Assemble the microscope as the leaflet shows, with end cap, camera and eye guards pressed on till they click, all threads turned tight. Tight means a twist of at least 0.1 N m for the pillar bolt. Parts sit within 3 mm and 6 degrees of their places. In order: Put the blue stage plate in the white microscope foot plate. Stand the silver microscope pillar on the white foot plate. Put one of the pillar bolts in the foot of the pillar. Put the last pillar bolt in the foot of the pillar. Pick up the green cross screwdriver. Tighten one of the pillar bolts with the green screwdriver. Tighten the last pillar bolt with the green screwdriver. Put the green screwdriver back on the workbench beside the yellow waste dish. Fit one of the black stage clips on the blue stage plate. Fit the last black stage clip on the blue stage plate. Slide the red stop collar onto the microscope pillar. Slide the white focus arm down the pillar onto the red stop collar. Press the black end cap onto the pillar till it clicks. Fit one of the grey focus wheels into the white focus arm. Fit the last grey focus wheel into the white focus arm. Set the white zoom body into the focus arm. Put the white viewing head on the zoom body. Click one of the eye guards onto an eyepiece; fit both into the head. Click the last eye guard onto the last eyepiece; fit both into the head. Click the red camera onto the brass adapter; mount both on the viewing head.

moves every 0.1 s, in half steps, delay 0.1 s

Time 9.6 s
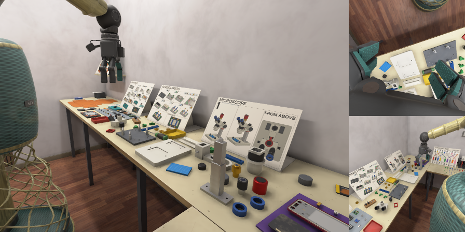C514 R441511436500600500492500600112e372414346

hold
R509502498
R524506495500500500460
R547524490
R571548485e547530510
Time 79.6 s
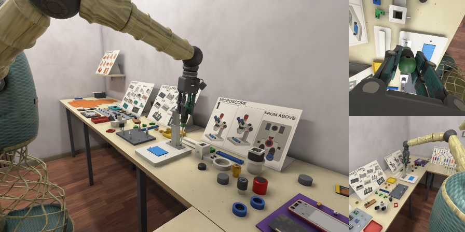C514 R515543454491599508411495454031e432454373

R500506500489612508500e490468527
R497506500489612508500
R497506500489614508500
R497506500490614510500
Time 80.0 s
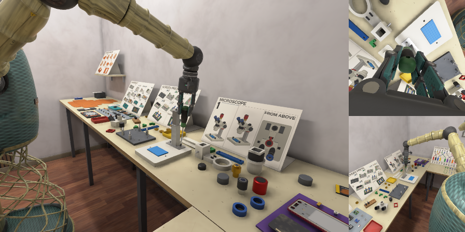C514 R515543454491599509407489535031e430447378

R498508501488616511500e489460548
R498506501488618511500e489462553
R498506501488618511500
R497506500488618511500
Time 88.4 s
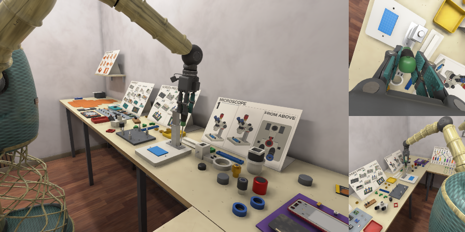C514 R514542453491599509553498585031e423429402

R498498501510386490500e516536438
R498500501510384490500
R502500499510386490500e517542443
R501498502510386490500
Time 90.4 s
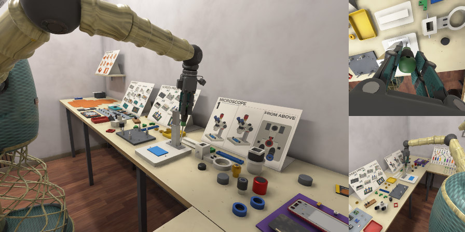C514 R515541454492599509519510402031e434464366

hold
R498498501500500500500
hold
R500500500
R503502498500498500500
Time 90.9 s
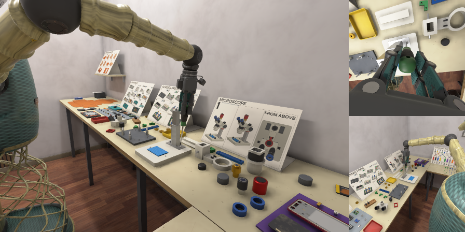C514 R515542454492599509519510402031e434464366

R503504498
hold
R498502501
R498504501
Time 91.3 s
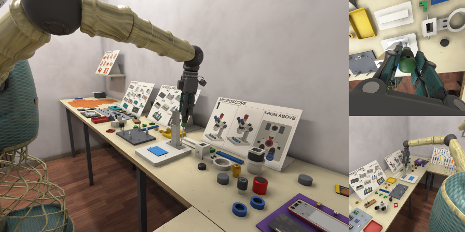C514 R515542453491599509520510403031e435465366

R498506501
R500508500
R498506501497522500500
R495506504492562503500e499486508
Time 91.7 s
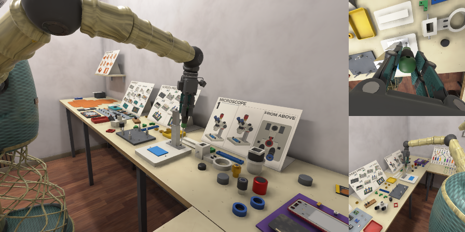C514 R515543453492599509518510402031e435465366

R495506506489592506500
R496506505489604508500
R498506501490608510500e496478518
R500506500493610510500
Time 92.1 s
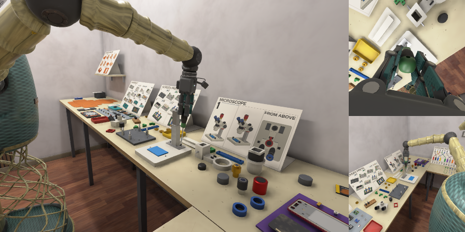C514 R515543454492599507453502412031e434460369

R500506500493612510500
R500506500490614510500
R498506501490614510500e493468525
R498506501490612510500
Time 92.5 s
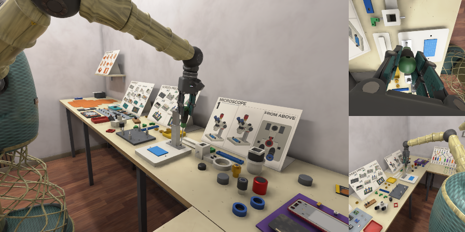C514 R515543454491599508403493475031e432454373

R499506498490612510500e491468529
R499508498490612510500
R498506501488612511500
R498506501488614511500e489462543
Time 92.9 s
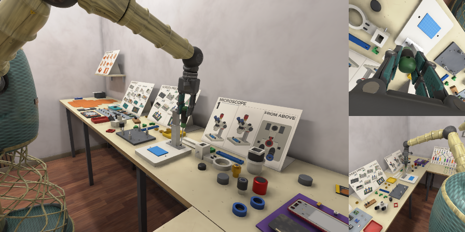C514 R515543454491599509417487555031e430447378

R498506501487616510500
R497506500488618511500e487460550
R497506500488618511500
R497506502488618511500e485462561
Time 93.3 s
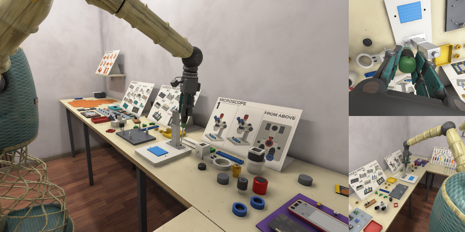C514 R515543454491599510489489599031e427438387

R497506502487620512500
R497506502487620512500
R498508501487618512500e486472575
R497508500487620512500
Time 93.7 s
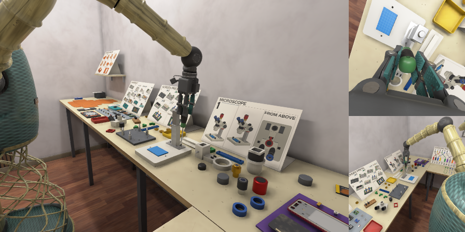C514 R515543454492599510569498572031e424430401

R497508500490618513500
R497504500493584510500
R498500501495532506500
R497496500498502504500
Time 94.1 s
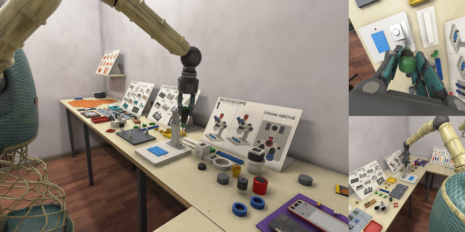C514 R515543454493599509599506511031e420425415

R497490500500496503500
R497488500502468499500e505504474
R498490501506422495500e514516445
R500496497508394491500e516522428
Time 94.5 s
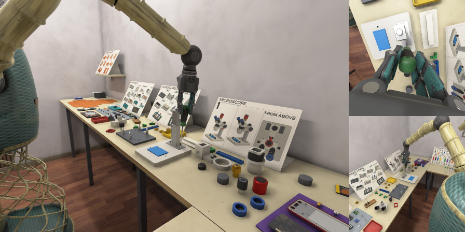C514 R514542454492599508596505529031e420425414

R500500497510386490500
R500498500510386490500
R498498501510384490500e520536433
R498498501510386490500
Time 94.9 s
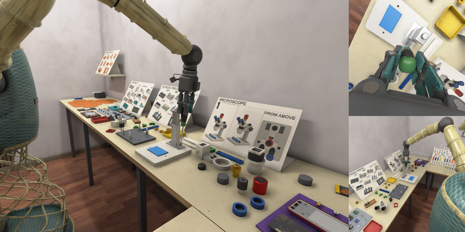C514 R514541454492599508541496591031e424430399

R500500500510386490500e519542441
R501500502510386490500
R498498501510384490500
R498498501510386490500e517542455
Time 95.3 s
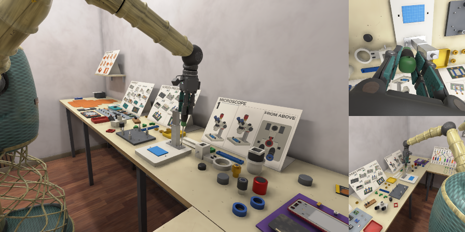C514 R515542454491599508457489590031e427438386

R498500501510388490500
R500500500508390491500
R500500500508390491500e513540468
R500498503510392490500
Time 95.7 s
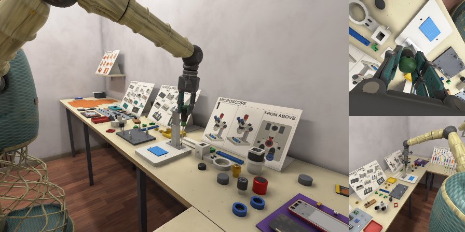C514 R515542454491599508404489527031e430447378

R498500501510390490500
R498500501510390490500e510536473
R498500504510390490500
R498498501508392491500
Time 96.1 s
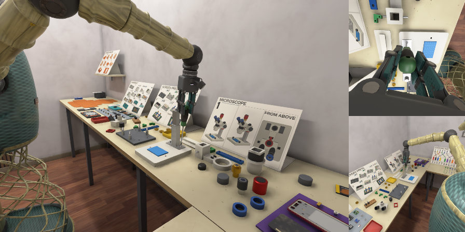C514 R515542454492599508415497448031e432455372

R498498501508392491500e509534481
R498498501510394490500
R499500498510394490500
R497500500508402491500
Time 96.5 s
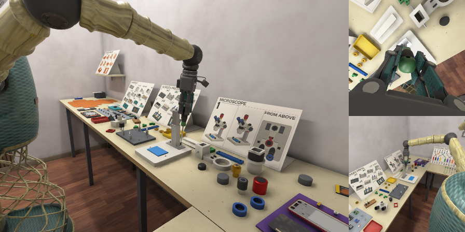C514 R515542454492599509479507402031e434461367

R497500502505434494500e504518492
R500498503503470498500
R498498501500492500500
R498498501
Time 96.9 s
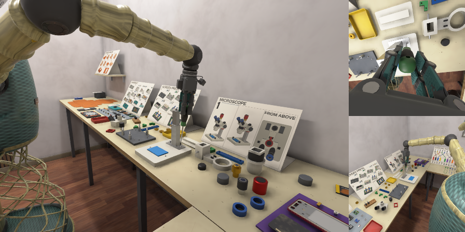C514 R515542454492599509520510402031e434465365

hold
hold
R502502499
R503504498
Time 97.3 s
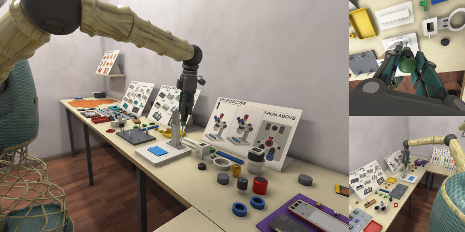C514 R515542454492599508520510402031e435465366

hold
R500500500
R498502501
R498506501
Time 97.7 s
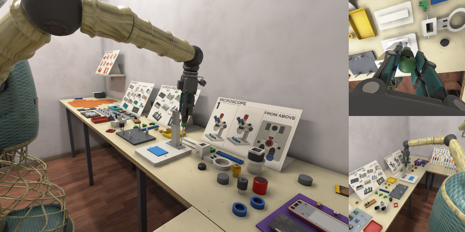C514 R515543453492599508520510402031e435465366

R500508500
R498506501500506500500
R497506502496542501500
R495506504491580504500e497480512
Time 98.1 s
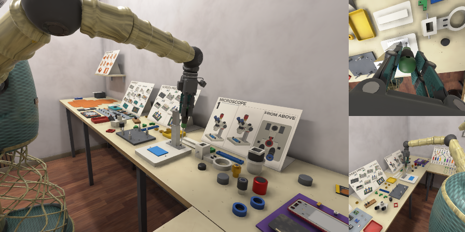C514 R515543453492599508514510401031e435465366

R496506505489598508500
R498506504490606510500e496476518
R498506501492608509500
R500506500492608509500
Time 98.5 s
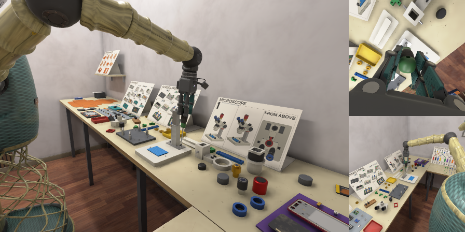C514 R515543454492599507445501417031e434460369

R500506500492610509500e494472519
R500506500490612510500
R500506500490612510500e492470523
R498506501490614510500
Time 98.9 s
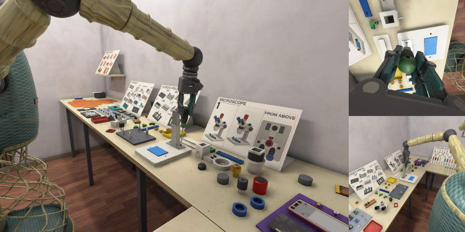C514 R515543454491599508402492483031e432454373

R498506501490612510500e491466529
R497506500490612510500
R497506500490614510500e490464537
R497506500488616511500
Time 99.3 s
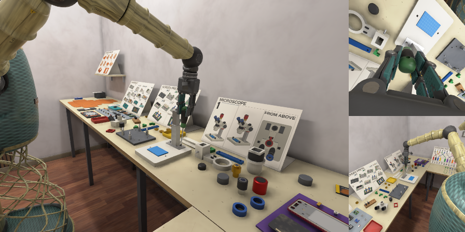C514 R515543454491599509422488561031e430446379

R498506501488618511500
R497506502488620511500e488460554
R497506502488620511500
R498506501488618511500
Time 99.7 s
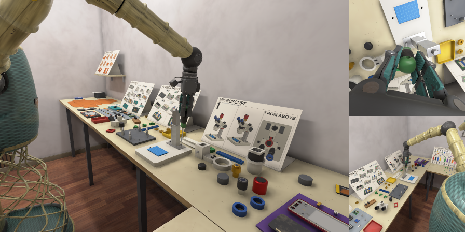C514 R514543454492599509498491600031e427438388

R498508501490618513500e487466567
R498508501488618514500e486470568
R497508500487618512500e485472574
R497508500487618512500
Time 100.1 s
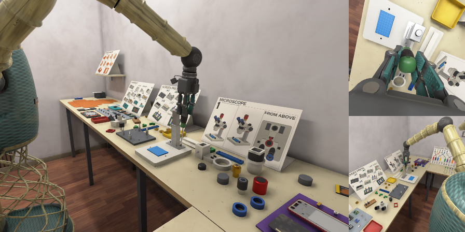C514 R515543454492599510576500565031e424430401

R497506500490608513500
R497504500493564508500
R497498500496516505500
R499494498
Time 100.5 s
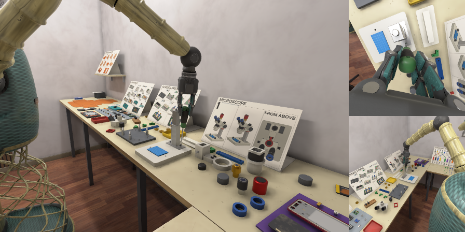C514 R514543454493599509599506510031e421425415

R498488501500488503500
R498488501503450498500
R497492500507408492500e514518435
R500498497511388492500e518526420
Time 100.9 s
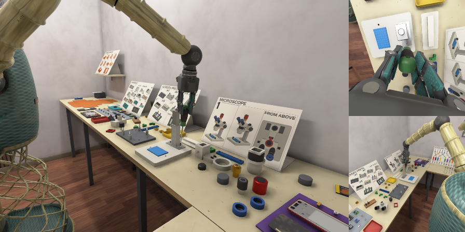C514 R514542454492599508593505536031e421425412

R500500497511386492500
R500498500510386490500e518534430
R498498504510386490500
R500498500510384490500
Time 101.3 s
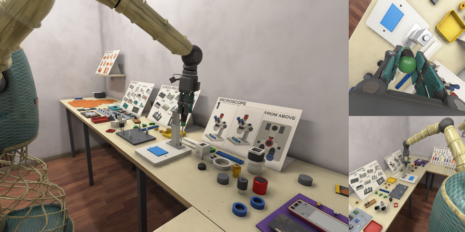C514 R514542454491599508533495594031e424431397

R502502499510384490500e517540443
R500500500510384490500
R498498501510384490500
R498498501510386490500e514542455
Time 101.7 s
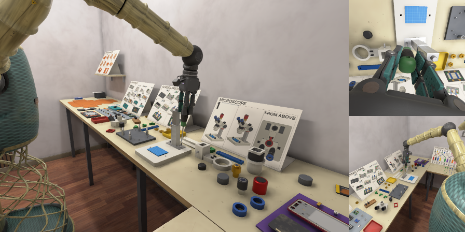C514 R515542454491599508450489586031e428440385

R498500501510390490500
R500502500510390490500
R500498503510390490500e512540469
R498498501508390491500
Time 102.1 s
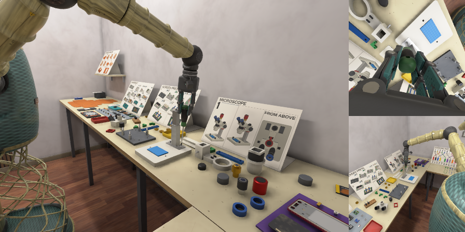C514 R515542454492599508402490519031e430448376

R498498501508392491500
R498500501510392490500e509534476
R498500501510394490500
R498500501508394491500e509536478
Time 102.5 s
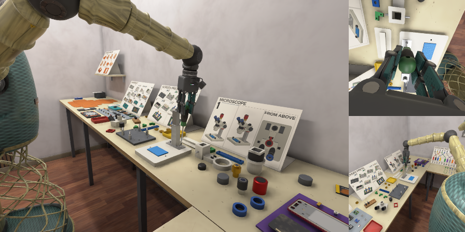C514 R515542454492599508419498441031e432456371

R498498501508394491500
R498500501508396491500
R498498501510394490500
R498498501508408491500e505526486
